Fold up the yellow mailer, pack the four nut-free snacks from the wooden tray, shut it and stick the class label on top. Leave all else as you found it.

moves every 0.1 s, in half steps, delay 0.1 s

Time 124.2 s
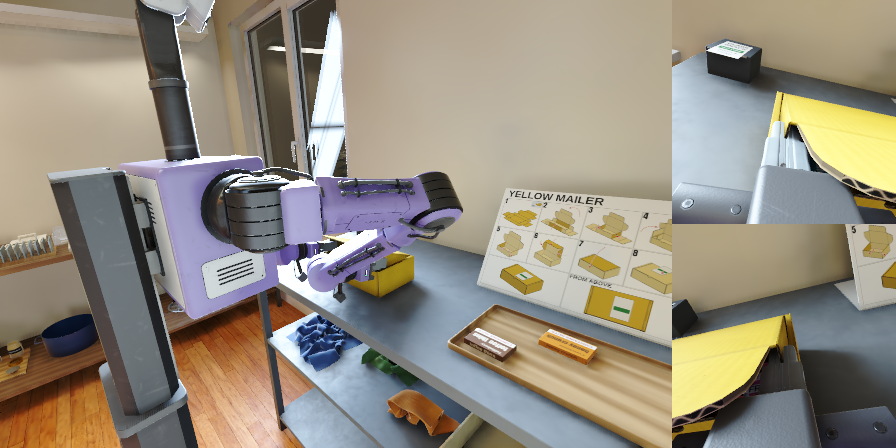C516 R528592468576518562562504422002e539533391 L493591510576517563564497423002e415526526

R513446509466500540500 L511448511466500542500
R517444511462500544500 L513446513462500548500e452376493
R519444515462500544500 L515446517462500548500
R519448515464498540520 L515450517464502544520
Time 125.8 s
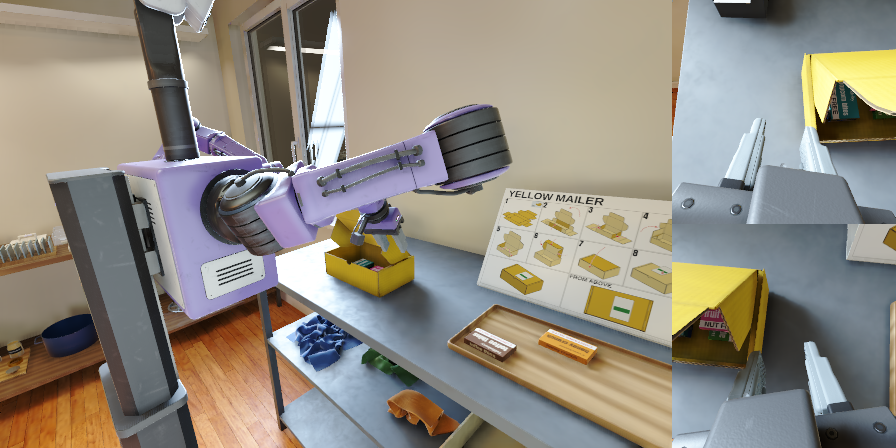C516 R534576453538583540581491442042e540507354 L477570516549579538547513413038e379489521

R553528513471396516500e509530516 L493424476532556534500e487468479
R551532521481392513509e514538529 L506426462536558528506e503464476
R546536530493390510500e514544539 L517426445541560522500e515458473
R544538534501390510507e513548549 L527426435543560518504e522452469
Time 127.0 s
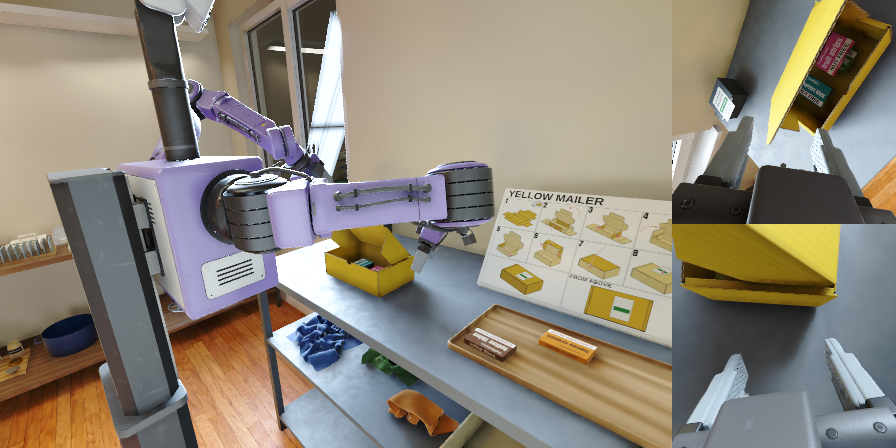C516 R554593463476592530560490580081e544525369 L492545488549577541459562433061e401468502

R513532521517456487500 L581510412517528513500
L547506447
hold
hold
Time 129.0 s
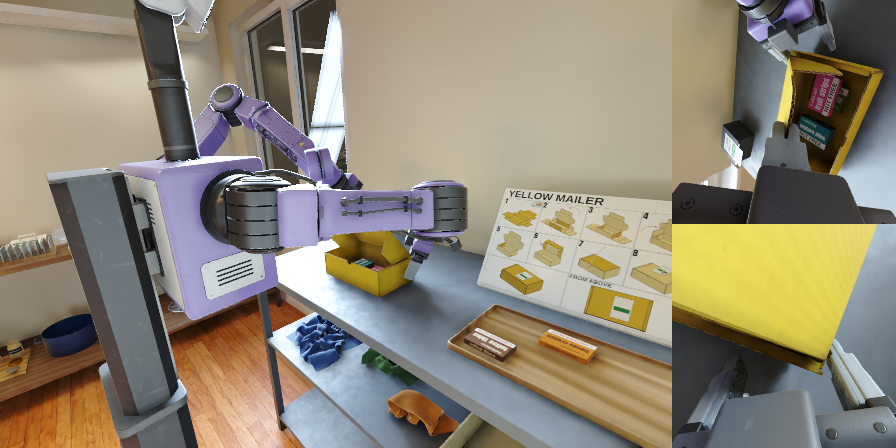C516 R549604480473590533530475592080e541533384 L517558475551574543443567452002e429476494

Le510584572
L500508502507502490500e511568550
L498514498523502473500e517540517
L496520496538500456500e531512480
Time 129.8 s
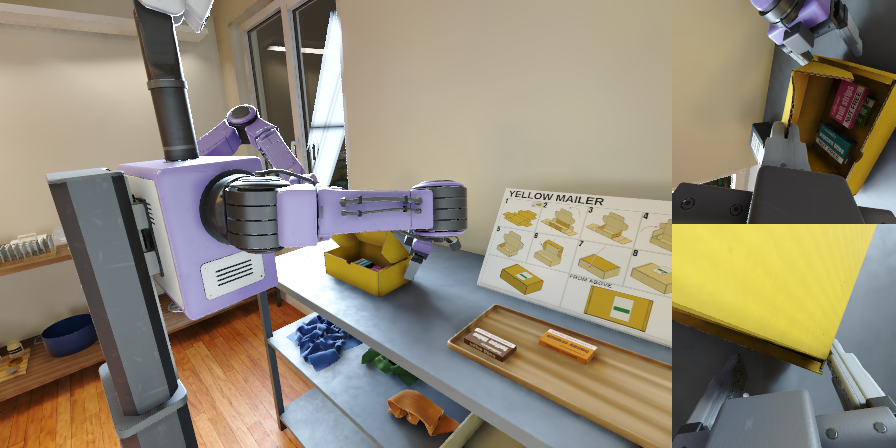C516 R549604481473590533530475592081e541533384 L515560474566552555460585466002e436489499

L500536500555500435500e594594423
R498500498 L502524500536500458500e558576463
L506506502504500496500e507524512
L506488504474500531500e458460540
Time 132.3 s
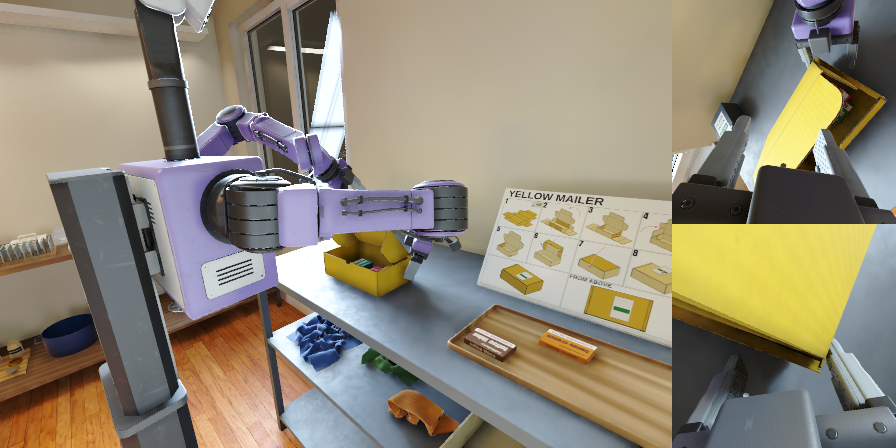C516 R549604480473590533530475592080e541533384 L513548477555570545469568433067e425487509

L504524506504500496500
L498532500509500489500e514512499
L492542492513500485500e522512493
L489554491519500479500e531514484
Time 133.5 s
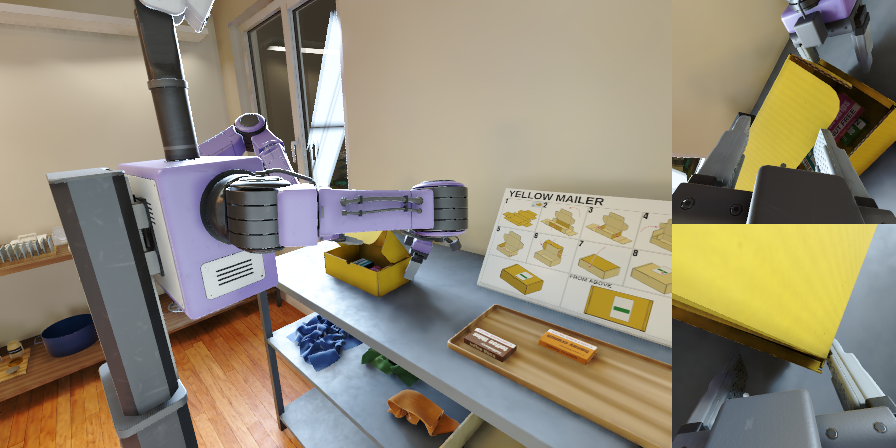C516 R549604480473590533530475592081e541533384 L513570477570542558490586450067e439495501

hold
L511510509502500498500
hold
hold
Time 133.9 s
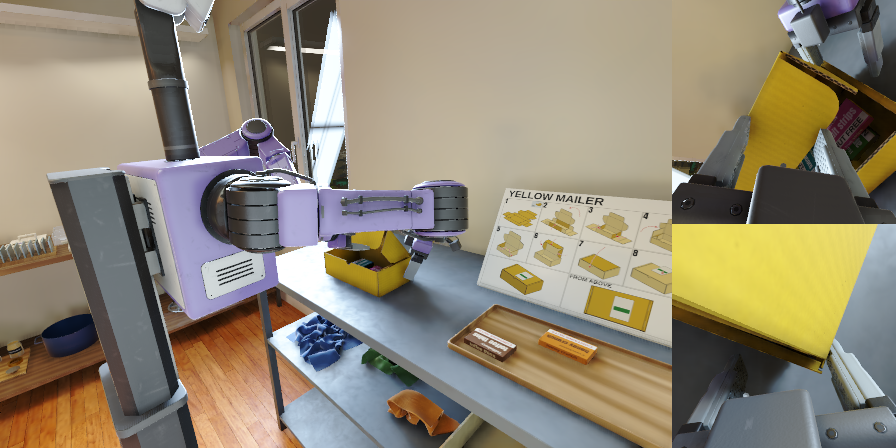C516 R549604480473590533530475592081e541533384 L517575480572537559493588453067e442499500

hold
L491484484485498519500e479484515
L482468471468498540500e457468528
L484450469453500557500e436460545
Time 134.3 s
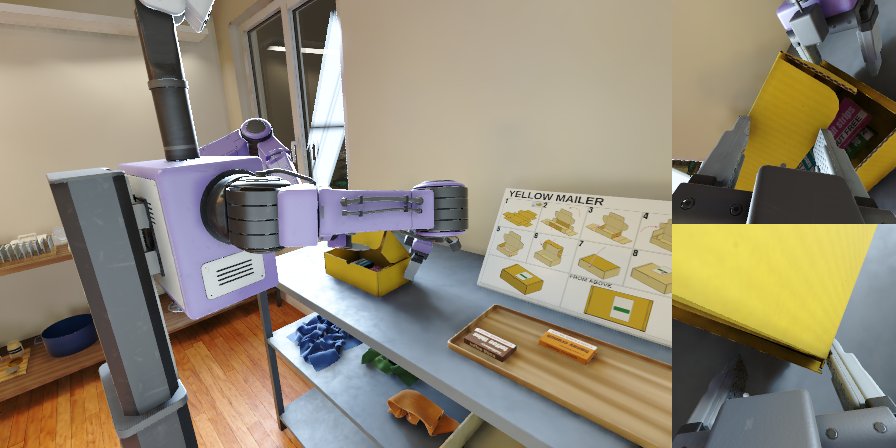C516 R549604480473590533530475592081e541533384 L517574479570541559490586451067e442499500

L493444480443502565500e435472550
L510450499439502567500e448496547
L525466513437502567500e474522535
L531496518439502563500e503546522
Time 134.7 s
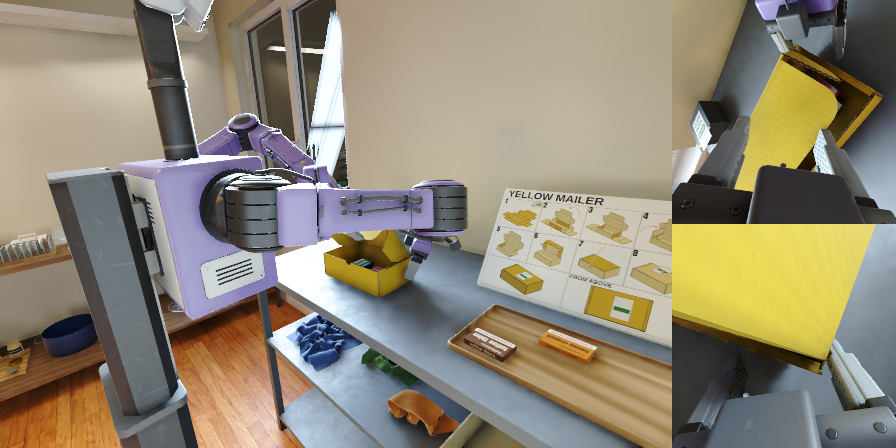C516 R549604480473590533530475592080e541533384 L515567477552572545467566432067e433494507

L529524518443502559500e526560509
L523546515453502551500e536564500
L517556509460502542500e540560492
L517578509468502534500e538566492
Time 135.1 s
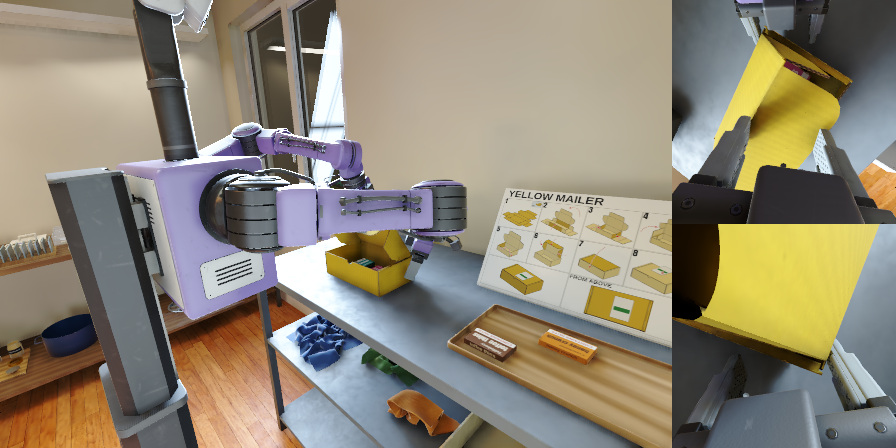C516 R549604480474591533531476592082e541533384 L519567480521596518451527417066e434500509

R506506502500500500500 L508504502500500500500e500500500
L510496501504500496500
hold
hold
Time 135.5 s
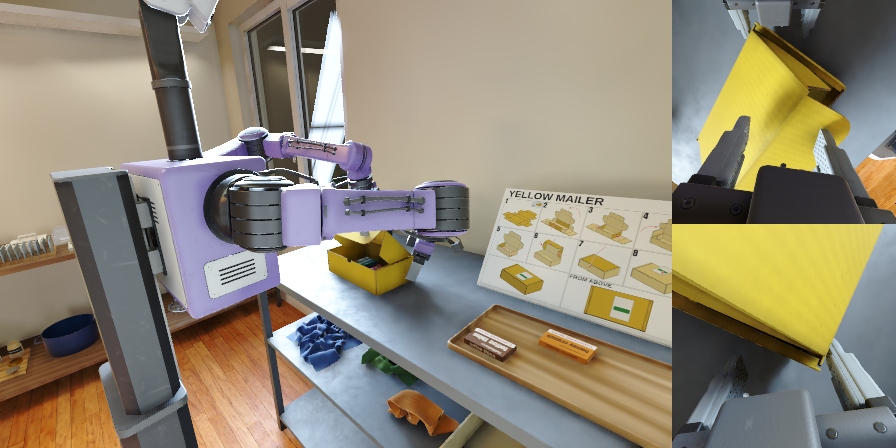C516 R551606481474591533532476592080e541533384 L521569480516598515450521416067e437503509

R494494500
L498498502
hold
L500500502500502498500
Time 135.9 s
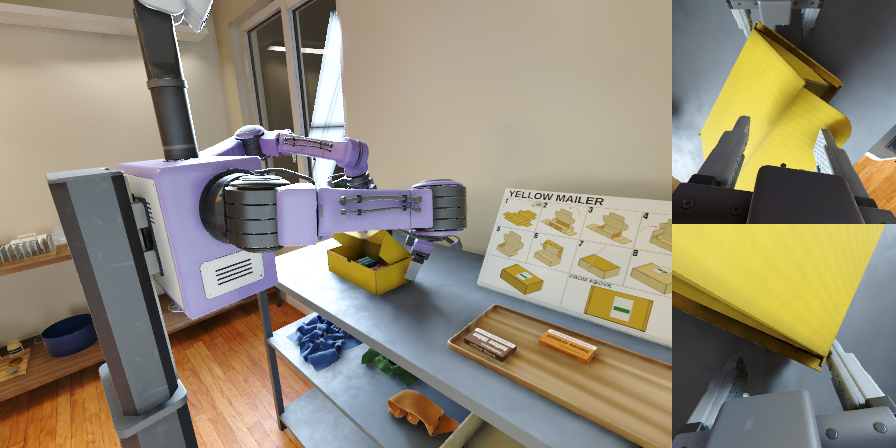C516 R550605480474591533532476592080e541533384 L519568480517597515450521416067e436502509

R494498502500502502500 L496500506504512494500
R490496505500506502500 L497504512506520492500
R486496507500508502500 L499520514500518498500
R488498507500508502500 L505536512492510508500
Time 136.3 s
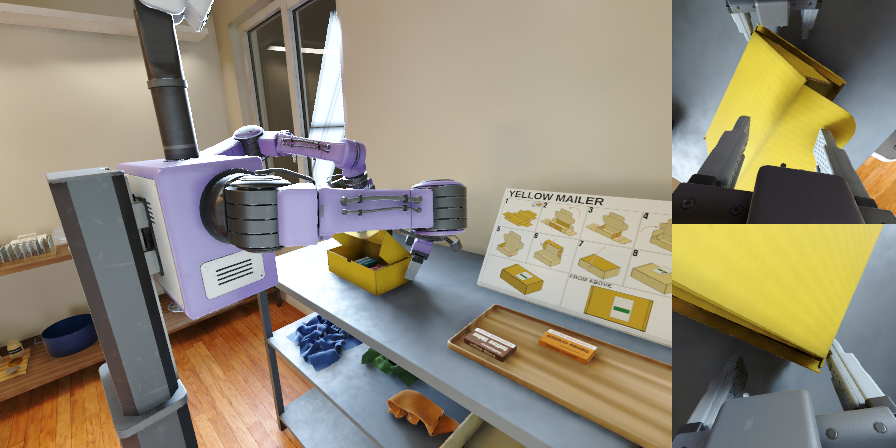C516 R549605481474591533533476591080e541533385 L519568481520597515445524420067e434502510

R492498504 L506546508487504519500
L508550506483502523500
L508552506485500521500e527542489
L508552506489500515500e522544493
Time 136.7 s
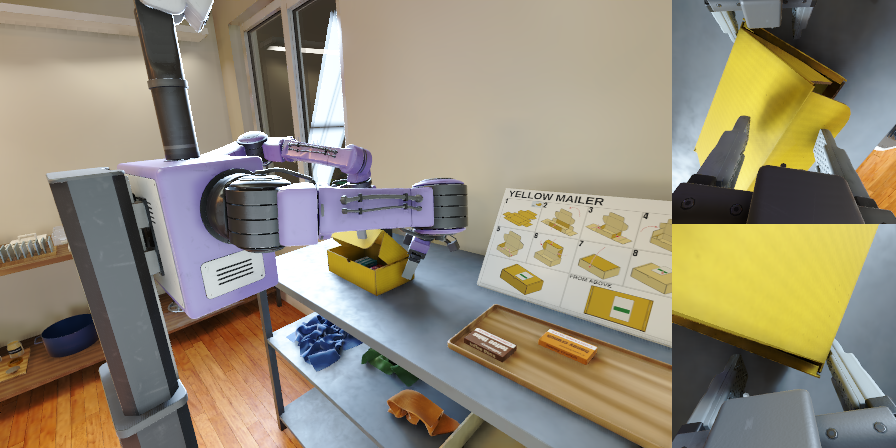C516 R548604481475590534536476590080e541533384 L520574482512599508441514420067e436506510

L504550504500500502500
L500544500508500492500
L498532498509500487500
L498520500506500492497
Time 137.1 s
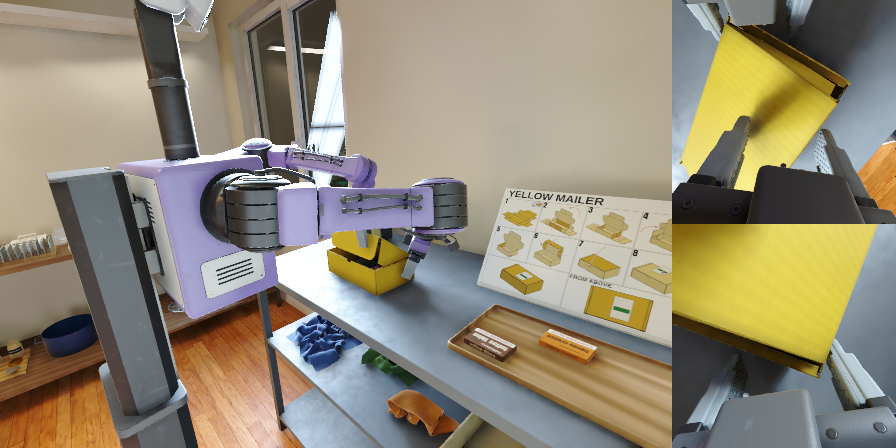C516 R548604482475590534537476590081e541532385 L520582482510599507441511420067e439512510

L500510502502500496509
hold
hold
hold
hold
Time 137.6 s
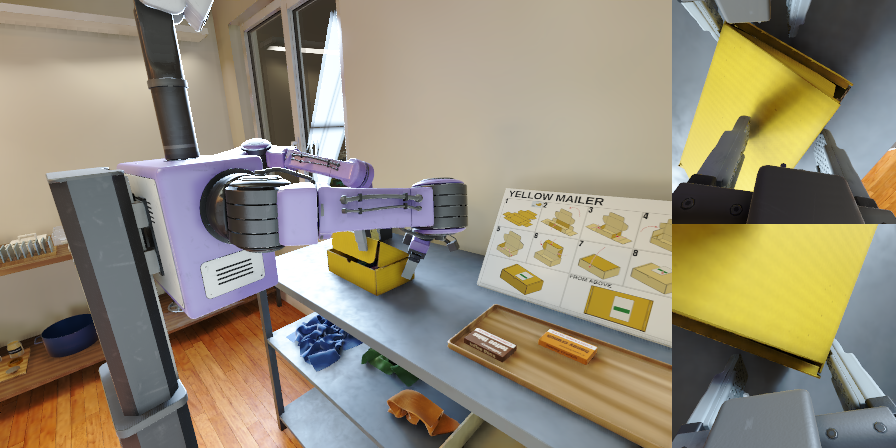C516 R548604482475590534537476590081e541532385 L520583482512599508440514421067e438512511

L498514502507498490500
L496526498515498479500
L492534496520498471500
L488536493520498471509
L483534489506498492500e494506506
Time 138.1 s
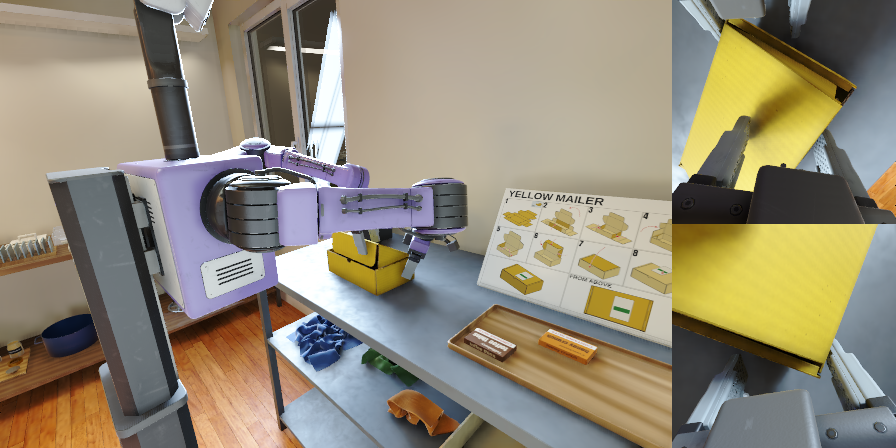C516 R548604482475590534537476590081e541533385 L519586482519597514442523422067e436511512

L481534485489500517514e506524500
L481532483472500540500e521536489
L483532481463500550500e531544480
L487530485466500544500e533544478
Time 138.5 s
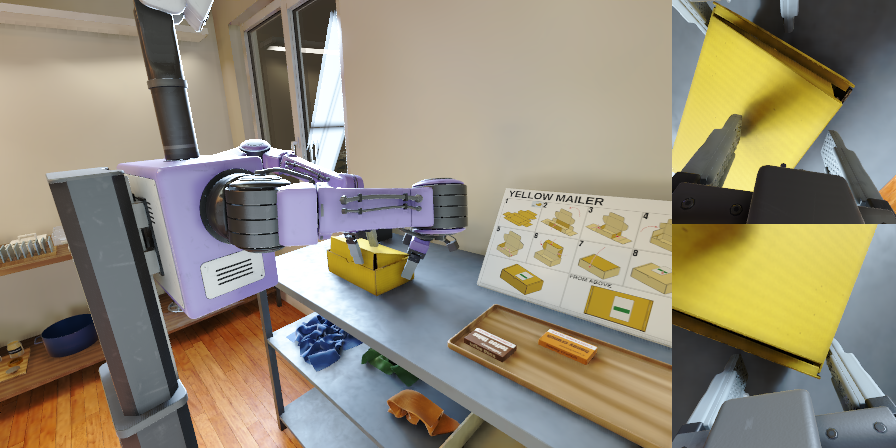C516 R548604482474590534536476590080e541533384 L517591480518597513442521421083e437513512

R500500500 L491528486474500533500
L493520490483500519500
hold
hold
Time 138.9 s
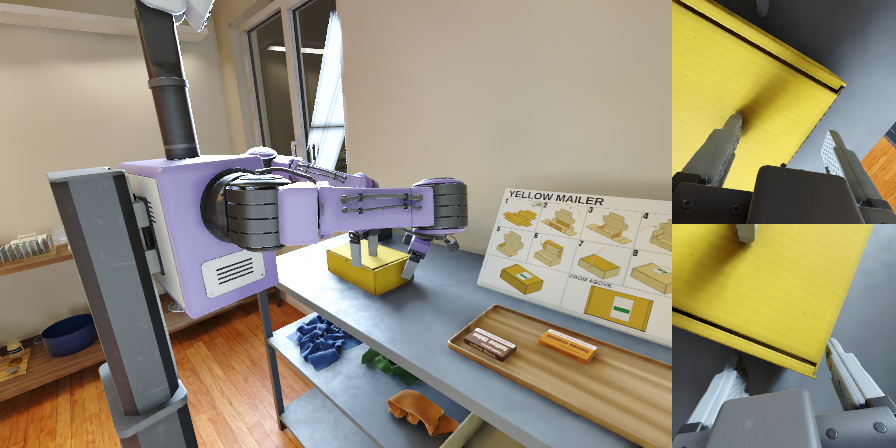C516 R548604482474590534536476590080e541532385 L515595479497600499441497419083e441519509

hold
hold
R510484497 L500460500506500498492
R518466495500502500500 L500420506512500493486
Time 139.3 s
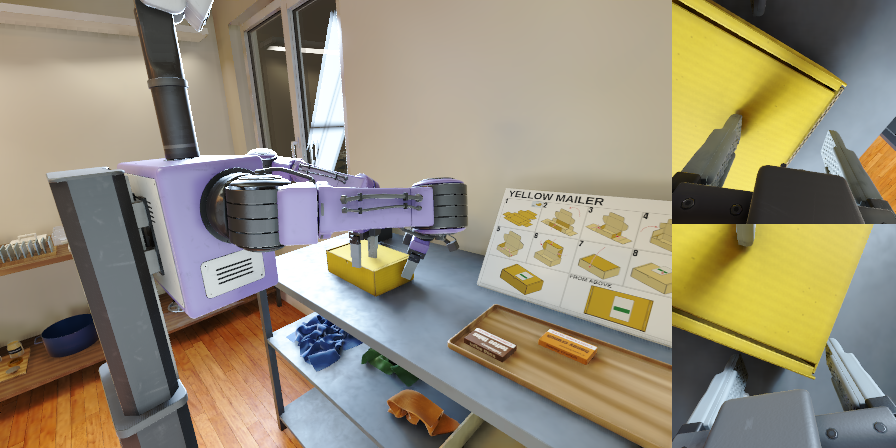C516 R548604482474590534536476590080e541532385 L515595478496600497441496419083e441519509

R524436491 L501394526519498489500e478432507
R521414487500502498493 L499402550523496485494
R513404485496506498500 L497436590531494480500
R501408486492512498481e505450484 L497468628537494476495
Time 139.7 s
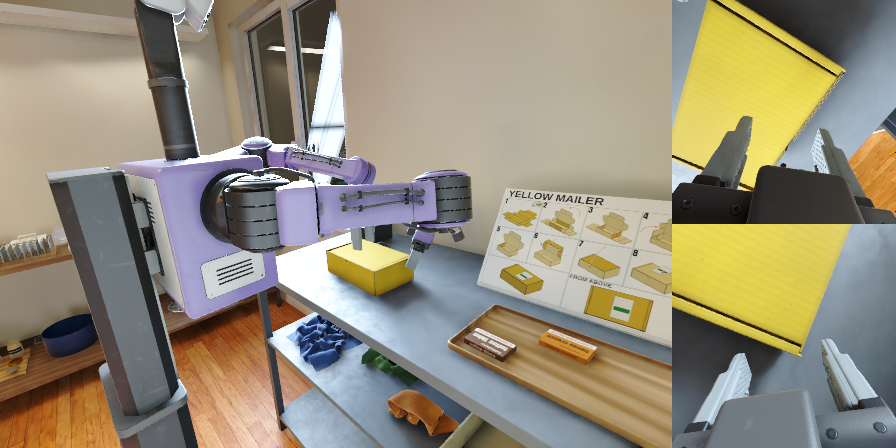C516 R551595480475591535537476590073e542529383 L515581483503600507442507419063e438511510

R483418485482524497500e501446490 L496494658541494474500
R467428484474536495481 L495506674543494474495e438502545
R457438484468544492500 L492510681545494472500e440508543
R453450486464548492482 L492512683545494472494e440516541
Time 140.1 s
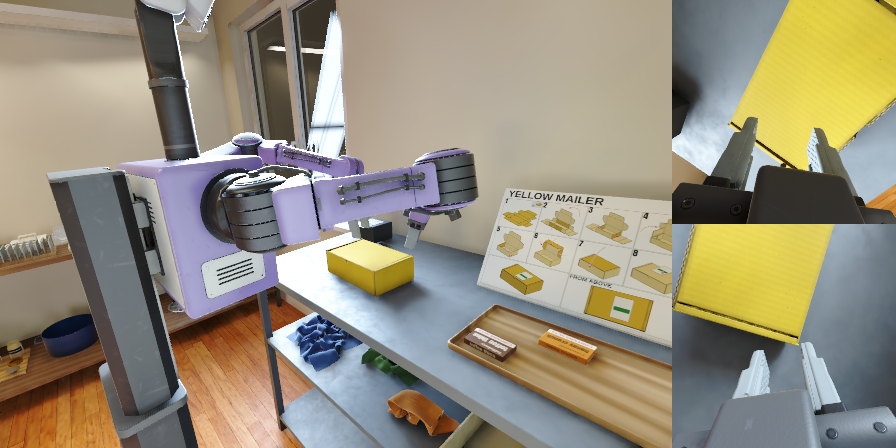C516 R550583478479593530546482587035e542520380 L515579503514596525446529421053e430507516

R456470498462550492500 L492512683547492471500e446516535
R463492512462550492483 L492512683545492472495e450524533
R470518530464550492500 L492510681547492471500e455528528
R478534539466548492500 L492510681547494471495
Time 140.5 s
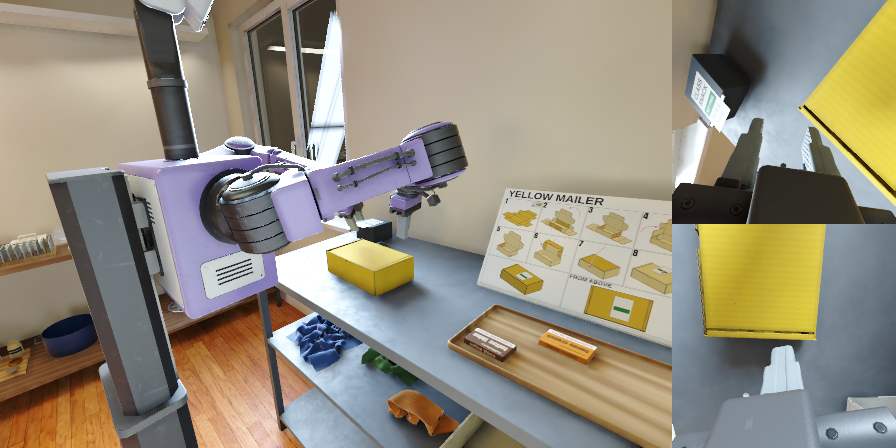C516 R542577478491599513569497572000e539511386 L514581535528582550457557430042e421510522

R484530535476534495500 L492510681547494471500
R491518521486520497500 L491508671543494472500
L493504625533496480500
L496502570
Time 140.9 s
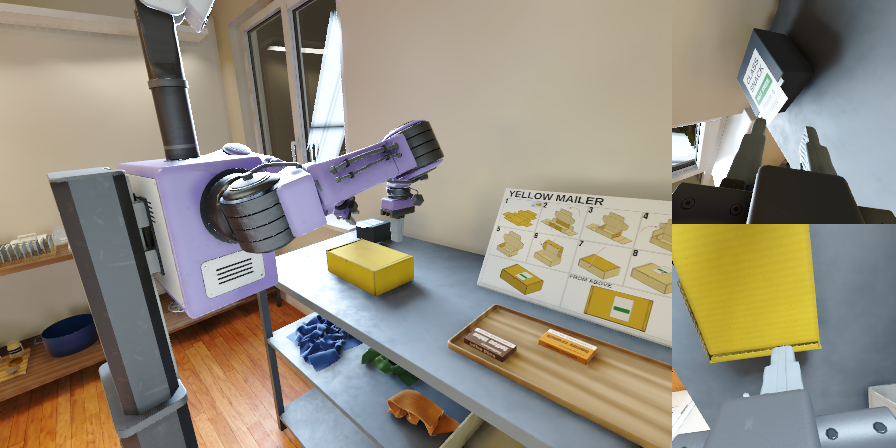C516 R540582483495600501581504558000e534510400 L513583563537563569470578445037e416514525

hold
hold
R500500500
hold
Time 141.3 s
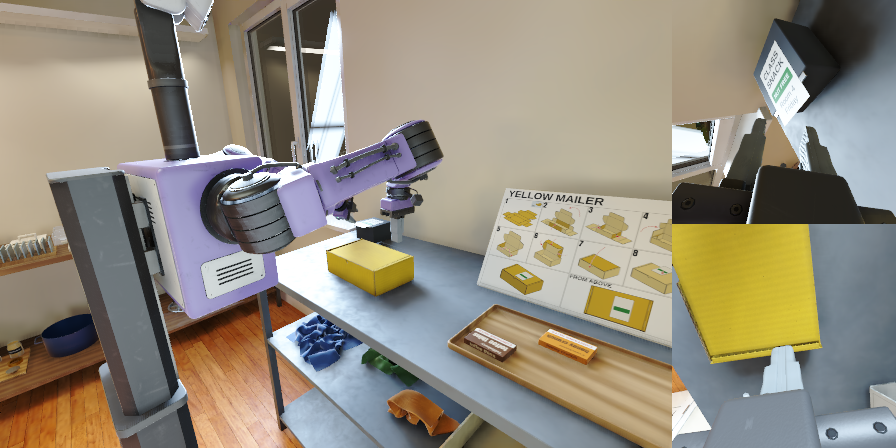C516 R540582482495600501581504558000e534510400 L513583568538558572473582449037e416516526

L500504500502500498497
L504524506512500493500e508524500
L509546512523500487500e518546497
L513564517533500482500e530566492
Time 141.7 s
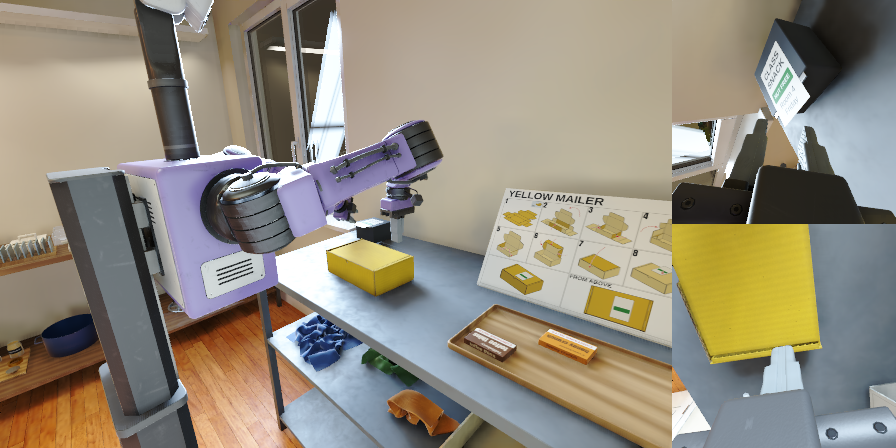C516 R540582482495600501581504558000e534510400 L513584569539555574474584452034e416517526

Re500500500 L519564523537500480493e535572486
L524552533533500482500
L526536541527500485500
L526520545519502489500
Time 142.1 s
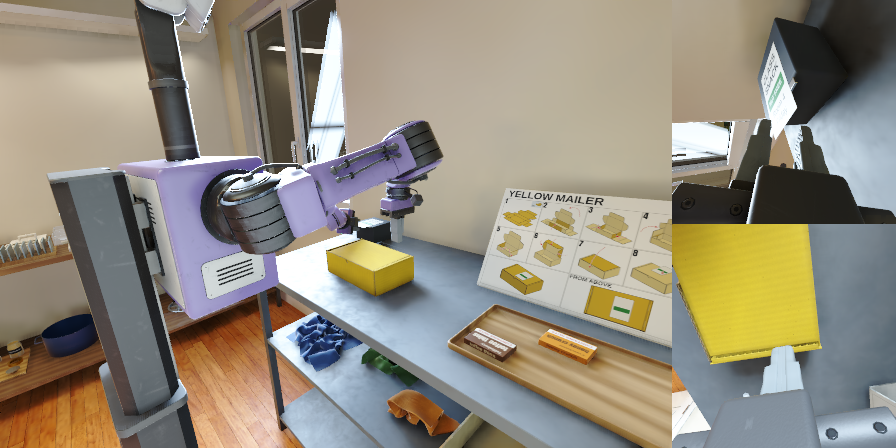C516 R540582483495600501581504558000e534510400 L516594573543537582483593467027e421527524

L522510543512502493490
L516504531
L507502516502500500484
hold
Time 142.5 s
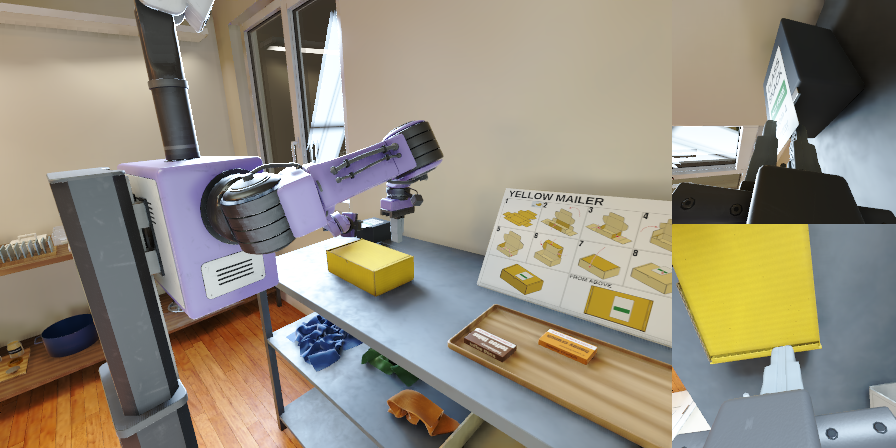C516 R540582483495600501581504558000e534510400 L519596579545530584486596474004e426533521

hold
hold
hold
L500490500
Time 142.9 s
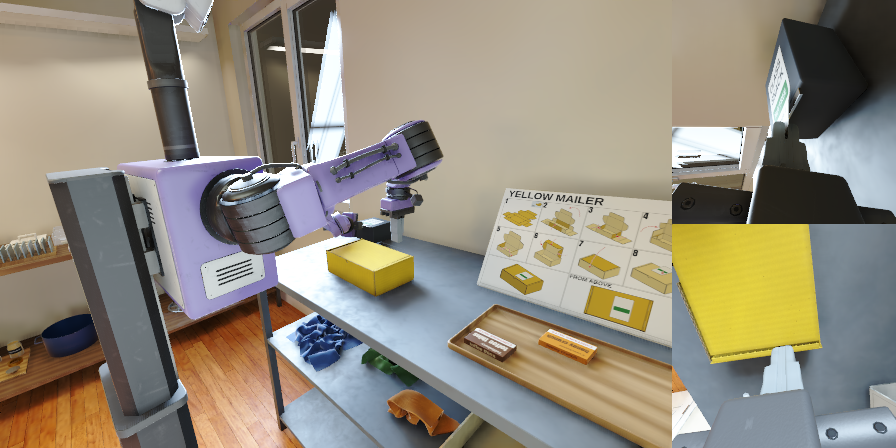C516 R540582482495600501581504558000e534510400 L519596579545528585485596476002e426533520

L498472496
L493446488
L489424477e465450524
L483416453e459446522
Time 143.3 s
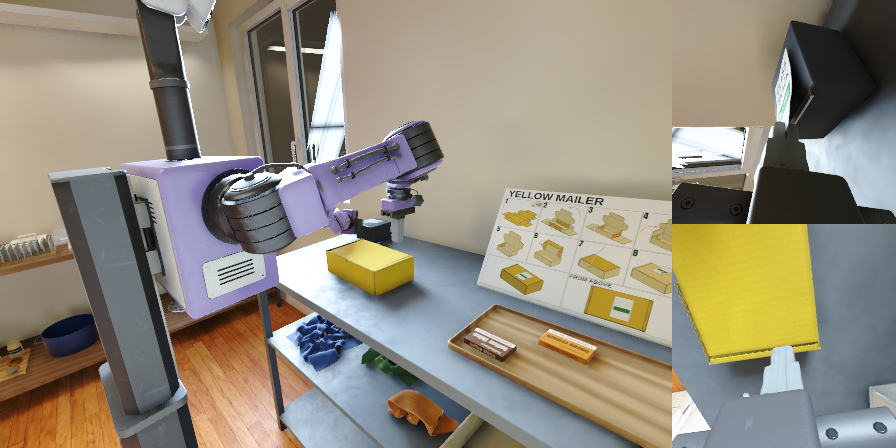C516 R540582483495600501581504558000e534510400 L519593579545529585485596475000e425530521

L482420433e461456520
L487444401
L489468374
L490486350
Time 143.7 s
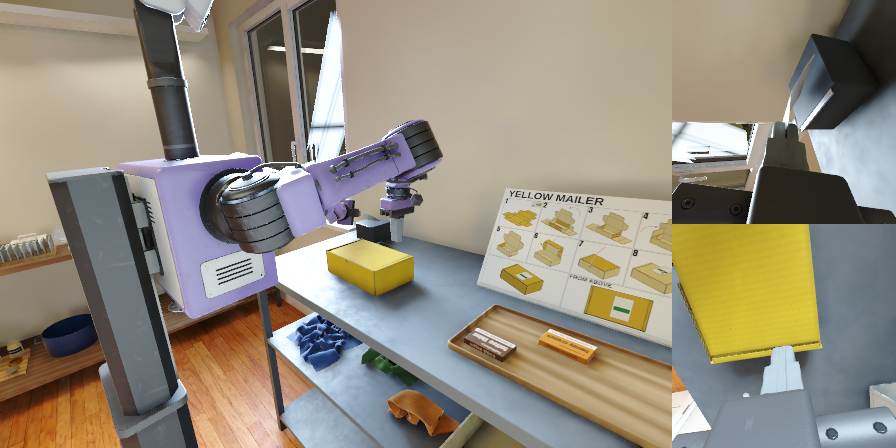C516 R540582482495600501581504558000e534510400 L516580568545530584486595474000e419523525

L489496336502498500500
L491500330e529518486
L491502328e541528482
L491504328500498500500e547534475
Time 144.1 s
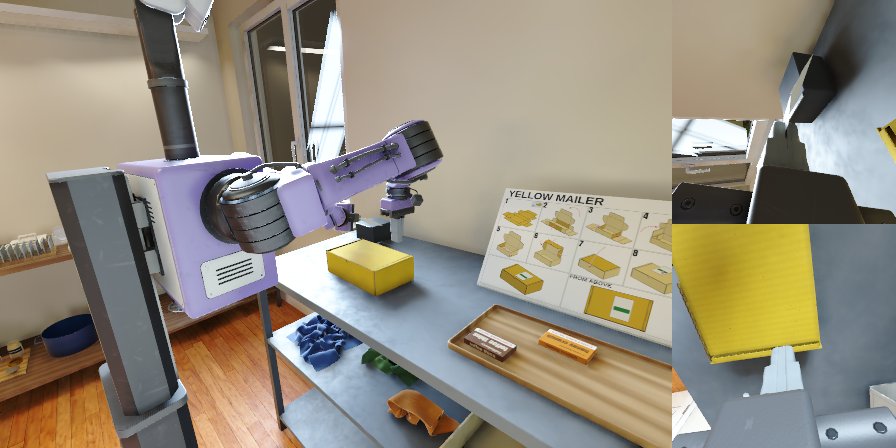C516 R540582482495600501581504558000e534510400 L515579546544529585486596474000e421522524

L489502328e552540469
L489504326e562550459
L491502326e565558450
L491502326e567566442
